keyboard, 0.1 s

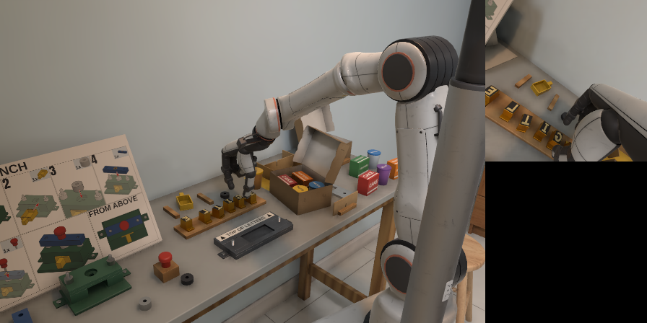R -11 574 1095, 0 100 0, -66 0 76, 28, tips 21 32 177, 21 100 178, 9 62 106, -14 57 94, -30 55 85. Base. Camera 649, 0 41 91, 100 0 0

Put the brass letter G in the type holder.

> f2 x1 thumb 0 3 0 index 0 -3 0
